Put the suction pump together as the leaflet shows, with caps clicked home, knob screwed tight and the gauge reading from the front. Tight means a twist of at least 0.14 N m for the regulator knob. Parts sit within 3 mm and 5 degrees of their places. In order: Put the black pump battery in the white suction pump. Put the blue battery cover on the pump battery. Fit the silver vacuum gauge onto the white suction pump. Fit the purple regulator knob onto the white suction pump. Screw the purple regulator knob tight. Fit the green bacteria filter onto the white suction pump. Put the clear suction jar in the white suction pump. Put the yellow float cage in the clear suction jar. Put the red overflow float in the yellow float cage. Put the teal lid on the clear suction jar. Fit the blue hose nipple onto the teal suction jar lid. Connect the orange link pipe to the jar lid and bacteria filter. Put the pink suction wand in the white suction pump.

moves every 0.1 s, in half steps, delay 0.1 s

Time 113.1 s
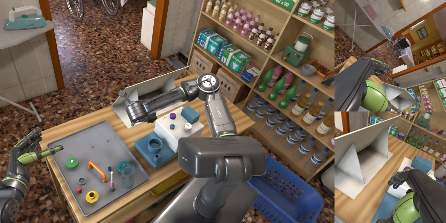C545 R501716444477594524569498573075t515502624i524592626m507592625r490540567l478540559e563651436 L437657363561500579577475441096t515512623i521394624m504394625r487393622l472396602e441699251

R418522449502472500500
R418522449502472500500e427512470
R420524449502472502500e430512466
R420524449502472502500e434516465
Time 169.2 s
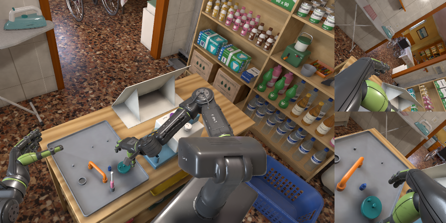C545 R490741408495600503428495569084t515497624i524596625m506596626r490540566l479539560e566672440 L437657363561500579577475441096t515512623i521394624m504394625r487393622l472396602e441699251

R505530491e488514496
hold
R502500500
hold
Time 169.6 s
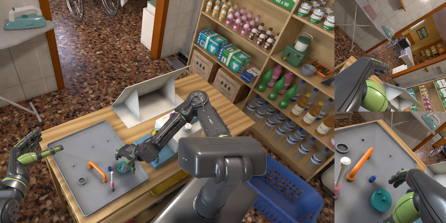C545 R491748405499600501427499568084t515497624i524596625m506596626r490540566l479539560e563676439 L437657363561500579577475441096t515512623i521394624m504394625r487393622l472396602e441699251

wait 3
R504498501
hold
hold
R502498500
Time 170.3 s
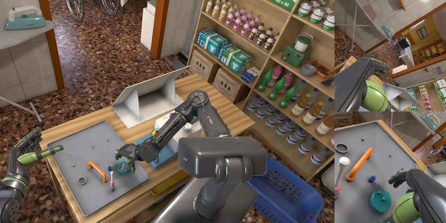C545 R491748405499600501427499568084t515497624i524596625m506596626r490540566l479539560e563675439 L437657363561500579577475441096t515512623i521394624m504394625r487393622l472396602e441699251

hold
R502500502
R499508508
R496520514
R494534513
R496542512
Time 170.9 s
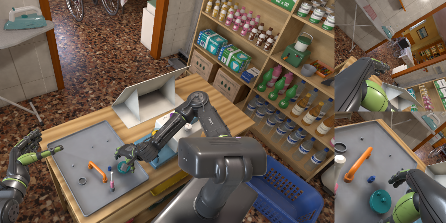C545 R490750407499600501427499568084t515497624i524596625m506596626r490540566l479539560e563677439 L437657363561500579577475441096t515512623i521394624m504394625r487393622l472396602e441699251

R499538506
R502528502
R502516500
hold
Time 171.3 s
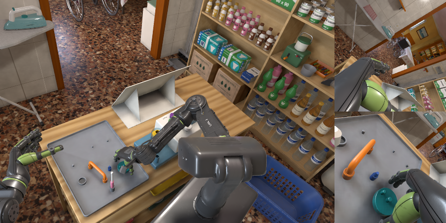C545 R489758408499600501427499568084t515497624i524596625m506596626r490540566l479539560e563682438 L437657363561500579577475441096t515512623i521394624m504394625r487393622l472396602e441699251

hold
hold
Rt500505500i500494500m500496500
hold
Ri500495500m500496500
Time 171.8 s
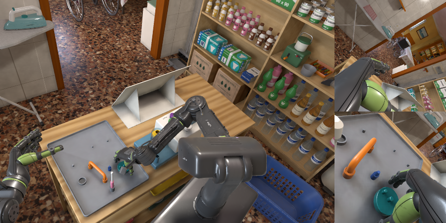C545 R489759408499600501427499568079t515499625i524593625m506594626r490540566l479539560e563682438 L437657363561500579577475441096t515512623i521394624m504394625r487393622l472396602e441699251

Rt500504500i500494500m500495500
Rt500504500
Rt500504500i500495500m500495500
Rt500504500i500495500m500495500
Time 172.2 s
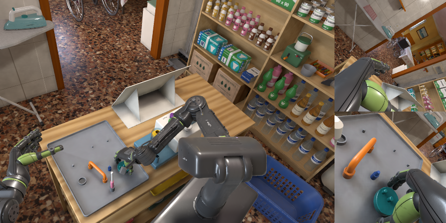C545 R489759408499600501427499568068t515504625i524587625m506589626r490540566l479539560e563682438 L437657363561500579577475441096t515512623i521394624m504394625r487393622l472396602e441699251

Rt500504500i500495500m500495500
Rt500504500i500495500m500495500
Rt500504500i500495500m500495500
Rt500504500i500495500m500495500
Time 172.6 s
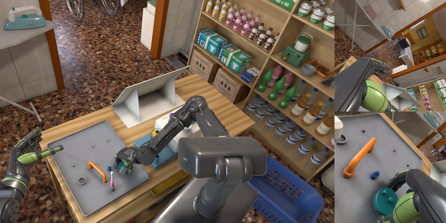C545 R489759408499600501427499568058t515509625i524581625m506583626r490540566l479539560e563682438 L437657363561500579577475441096t515512623i521394624m504394625r487393622l472396602e441699251

Rt500499500i501500500m500494500
Ri500501500m501494500
Rt500506500i500498500m500498499l500500499
Rt500516499i499493499m500496498r500500497l500500498
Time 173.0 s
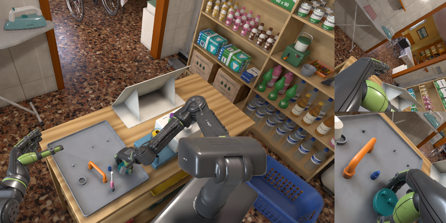C545 R489759408499600501427499568057t515507624i524580625m506578626r490540566l479539560e563682438 L437657363561500579577475441096t515512623i521394624m504394625r487393622l472396602e441699251

Rt501525497i499489499m500493497l500500497
R502494500m500490498r500500497e494490499
R502486500t502523496i499488498m500488497r500500497l501500497
R502474498t501522497i499487498m500487497r500500497
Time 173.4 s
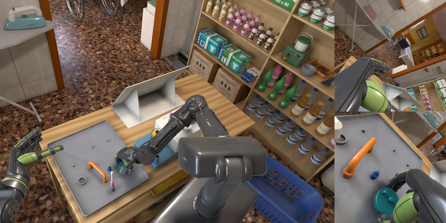C545 R489759409499600501427499568052t515512624i524579625m506579625r490540563l479539557e563681438 L437657363561500579577475441096t515512623i521394624m504394625r487393622l472396602e441699251

R502464498r500500497l501501498
R502456500r500500497l500500498
R502454500
R502464500t502523497r500501497l500500498
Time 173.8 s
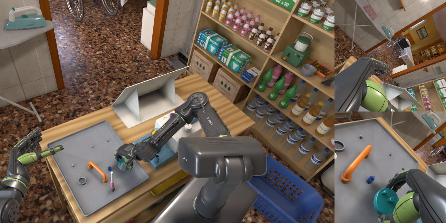C545 R489751408499600501427499568052t515511624i524578625m506578625r490540560l479540554e563678439 L437657363561500579577475441096t515512623i521394624m504394625r487393622l472396602e441699251

R502482500
hold
Rr499501499l500501499
hold
R506488501500500502500
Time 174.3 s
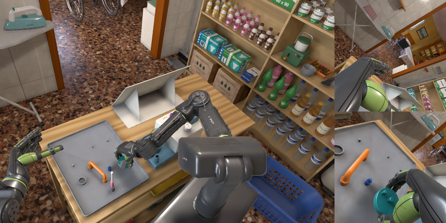C545 R489748408499600501427499568052t516511624i524578625m507578625r490541557l479541552e564675439 L437657363561500579577475441096t515512623i521394624m504394625r487393622l472396602e441699251

R509470505501500506500r500501499l500501499
R517456510506498513500e529480506
R523452511513496524500e543482508
R528446514518494529500e559490510
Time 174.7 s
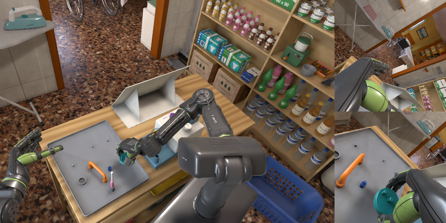C545 R491741410492600504427491568052t516511624i524578625m507578625r490542556l478542551e568673440 L437657363561500579577475441096t515512623i521394624m504394625r487393622l472396602e441699251

R536436521518494529500e576492508
R543430528515494520500e588484504
R548424537513492508500e599466499
R553422543510490499500e609458488
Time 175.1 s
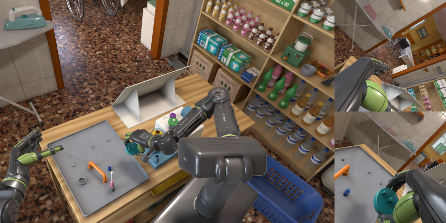C545 R498728416475595516427470562052t516511624i524578625m507578625r490542556l478542551e584670441 L437657363561500579577475441096t515512623i521394624m504394625r487393622l472396602e441699251

R560428548509490493500
R568440553507490491500
R573454558507488491500
R567474555502488486500
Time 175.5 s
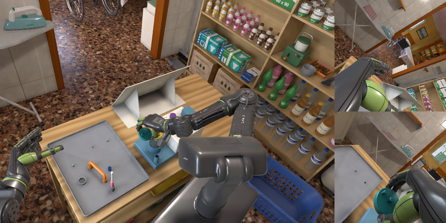C545 R512714427478595520421470554052t516511624i524578625m507578625r490542556l478542551e609664437 L437657363561500579577475441096t515512623i521394624m504394625r487393622l472396602e441699251

R549494545489492478500
R530508532479494475500
R519514525475494476500
R514518516478496481500
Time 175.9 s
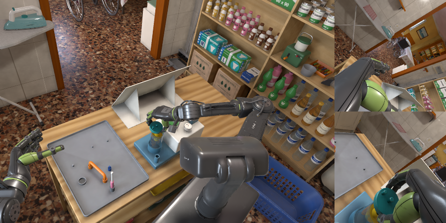C545 R522713436491599510415488551052t516511624i524578625m506578625r490542556l478542551e623666430 L437657363561500579577475441096t515512623i521394624m504394625r487393622l472396602e441699252

R513522510485496488500
R511520506493498495500
hold
hold
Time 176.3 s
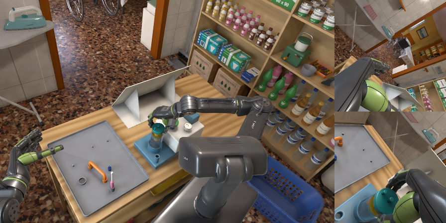C545 R524718438499600500413499549052t516511624i524578625m506578625r490542556l478542551e623667430 L437657363561500579577475441096t515512623i521394624m504394625r487393622l472396602e441699251

Rm499489498r500501500
R500498498
hold
hold
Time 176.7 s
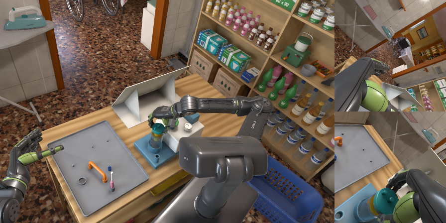C545 R524718438499600500413499549051t516511624i524578625m506578625r490543556l478542551e623667430 L437657363561500579577475441096t515512623i521394624m504394625r487393622l472396602e441699251

R501498496
hold
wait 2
R503504494502498500500
R503508492502496500500
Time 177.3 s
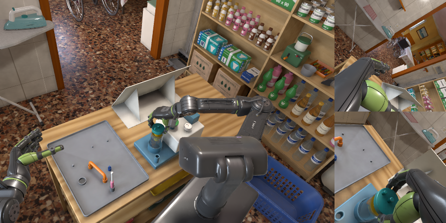C545 R524718437499600500413499549051t516511624i524578625m506578625r490543556l478542551e623667430 L437657363561500579577475441096t515512623i521394624m504394625r487393622l472396602e441699251

R503508494
R503506496
R502506498
R502508498
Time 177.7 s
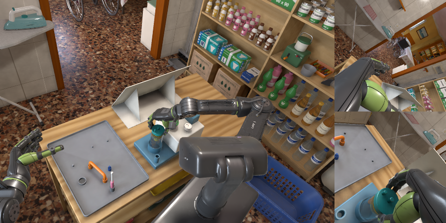C545 R524720437498600501412498548051t516511624i524578625m506578625r490543556l478542551e624667430 L437657363561500579577475441096t515512623i521394624m504394625r487393622l472396602e441699251

R502508498
R500506498
R500504498
hold
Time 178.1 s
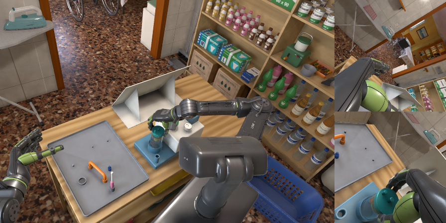C545 R524722437498600501412498548051t516511624i524578625m506578626r490543556l478542551e623667430 L437657363561500579577475441096t515512623i521394624m504394625r487393622l472396602e441699251

hold
Rt502527495i498486498m500487497
Rt503535492i498482497m500483495
R502504498t503537491i498481496m500482495
R502512498t503538491i498480496m500481495
R503516496
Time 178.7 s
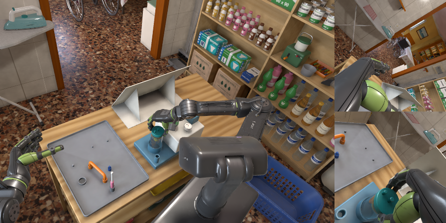C545 R524722437498600501412498548051t516512624i524578625m506578625r490543556l478542551e623668430 L437657363561500579577475441096t515512623i521394624m504394625r487393622l472396602e441699251

R503520496500500498500
R503522496
R504526497
hold
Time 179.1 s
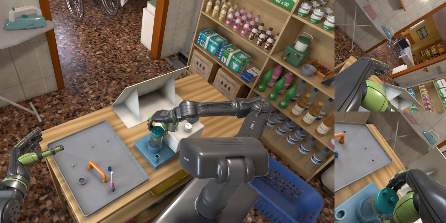C545 R524723437498600502412497548050t515512624i524577625m506578625r490543556l478542551e623668430 L437657363561500579577475441096t515512623i521394624m504394625r487393622l472396602e441699252

hold
R504518497
R504512497
R504506497
R504500497
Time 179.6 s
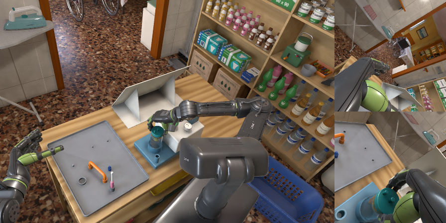C545 R524723437498600502412497548050t515512624i524577625m506578625r490543556l478542551e623668430 L437657363561500579577475441096t515512623i521394624m504394625r487393622l472396602e441699252

R504496497
R503492496
R503492496
hold
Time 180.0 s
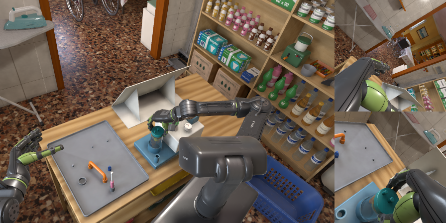C545 R524722437499600501412498548050t516512625i524577625m506578625r490543556l478542551e623668430 L437657364561500579577475441096t515512623i521394624m504394625r487393622l472396602e441699252

Rt502538490m500481494
hold
hold
R502500498
R502504498
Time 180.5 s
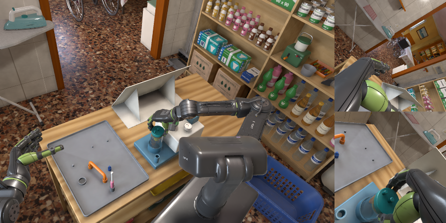C545 R524722437498600502412498548050t516512624i524577625m506578625r490543556l478542551e623668430 L437657363561500579577475441096t515512623i521394624m504394625r487393622l472396602e441699251

R502506498
R502506498
hold
hold
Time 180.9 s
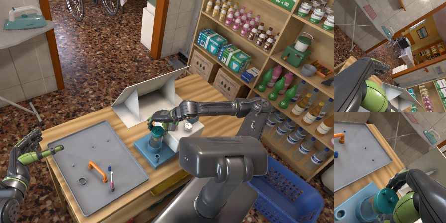C545 R524723437498600502412497548050t515512624i524577625m506578625r490543556l478542551e623668430 L437657363561500579577475441096t515512623i521394624m504394625r487393622l472396602e441699251

Rt501529494i498485497m500485496
R503500496t500510499i499495499m500495499
R503488496t500499500i500501500m500501500
R503474496t500497500i500503500m500503500
R502456498t500496500i500505500m500505500
R502448498t500488499i500514500m500514500r500499502l501498502
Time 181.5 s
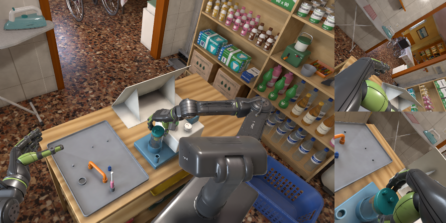C545 R524721437499600501412498548055t515509624i524580625m506580625r490543556l478542551e623667430 L437657364561500579577475441096t515512623i521394624m504394625r487393622l472396602e441699252

R500454498t500491500i500512500m500511500r500498506l500499503
R500464500t500495500i500507500m500507500r500499504l501498506
R500480500t500501500r500499503
Rm500499500r500500502l500499502
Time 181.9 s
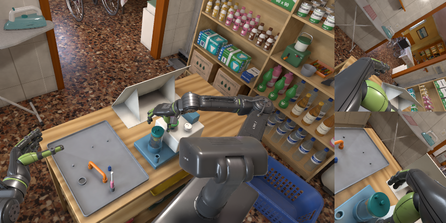C545 R524711436499600501412498548077t515500624i524592625m506592625r490541561l478540554e624666430 L437657363561500579577475441096t515512623i521394624m504394625r487393622l472396602e441699251

Rl500500502
Rr500500502
R501496496t500507500i500494500m500494500r500499504l501500503
R495490491503500504500t500513500i500488500m500488500
R488486486509500507500t500513500i500488500m500488500
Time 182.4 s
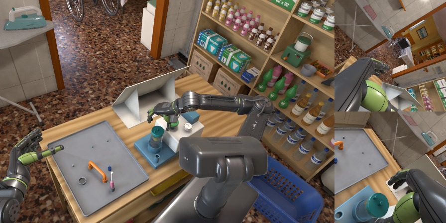C545 R524710436499600501412498548072t515503624i524591625m506590626r490540564l479539558e623666430 L437657363561500579577475441096t515512623i521394624m504394625r487393622l472396602e441699251

R482490482516500514500t500512500i500488500m500488500e496490499
R477496477521500521500t500510500i500490500m500495500e496498501
R468500467523500525500t500502500i500495500m500495500e485498506
R457508458519500523500t500502500i500496500m500495500e463498521
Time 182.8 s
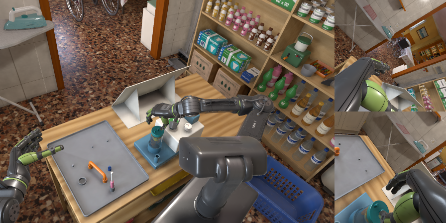C545 R520709434489599512413484547042t515518624i524575625m506576626r490540566l479539560e623665430 L437657363561500579577475441096t515512623i521394624m504394625r487393622l472396602e441699252

R442514450510498517500t500498500i500499500m500499500e431486533
R429522444499498510500t501509499i499495499m500496499r500501499l500500499
R423528443495498507500t500503500i500499500m501499500r500501500l500500499
R425532444493500507500t500508499i499496500m500494499r500500499
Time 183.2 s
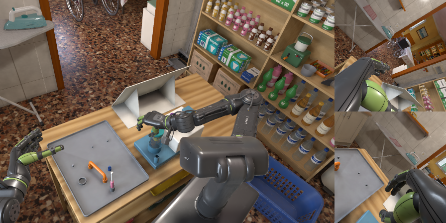C545 R507712424477595519416470544036t515520624i524571625m506573625r490540566l479539560e609662436 L437657363561500579577475441096t515512623i521394624m504394625r487393622l472396602e441698251

R428538446493500505500t500498500i500502500m501500500r500500501l500500501e383508519
R432542449496498503500m500501500l500500501e390512512
R436548453492498499500e393520500
R441554458489500490500e400516495
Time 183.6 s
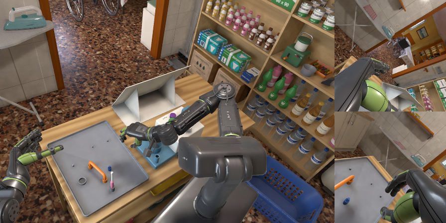C545 R491720412473595515416469545031t515524624i523571625m507570625r490540566l479539560e584664441 L437657363561500579577475441096t515512623i521394624m504394625r487393622l472396602e441699251

R450554467488500480500
R461550477487500474500
R470558482487500474500
R476564487491500479500
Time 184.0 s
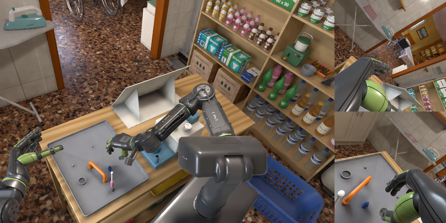C545 R479733405486599506413485547034t515522624i524572625m506571625r490540566l479539560e564666439 L436657363561500579577475441096t515512623i521394624m504394625r487393622l472396602e442698251

R485560492496500487500
R494544497e479518493
R502522500e492510497
hold
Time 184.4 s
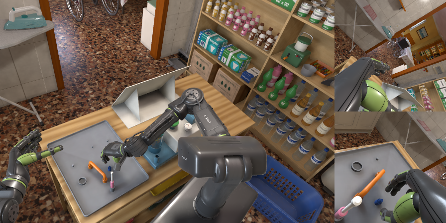C545 R476745403497600502412496548034t515522624i524572625m506571625r490540566l479539560e556671437 L436657363561500579577475441096t515512623i521394624m504394625r487393622l472396602e441699251

hold
R502498500
hold
hold
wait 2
